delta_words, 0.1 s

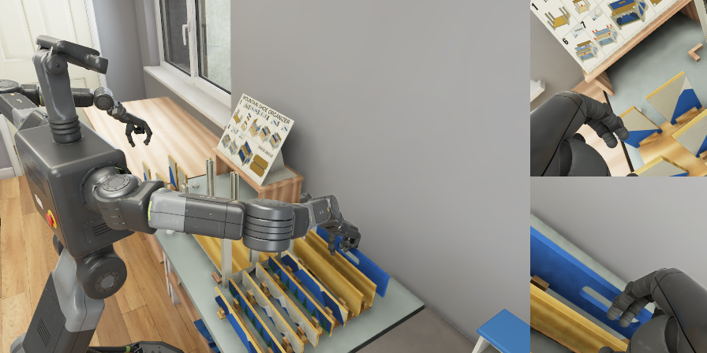R 260 750 892, 0 100 0, 85 0 53, 28, tips 15 25 124, 24 68 126, 6 68 125, -10 40 66, -21 39 60. L -489 635 1384, 0 100 0, -85 0 -53, 36, tips 15 -21 124, 24 -72 126, 6 -72 125, -10 -40 66, -21 -39 60. Base. Camera 1719, 2 49 87, 100 -4 0

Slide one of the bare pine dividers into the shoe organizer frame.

R down 12 close 8t500504500i500494500m500495500l500500500 L right 0 open 1t500500500i500500500m500500500r500500500l500500500 B500500500
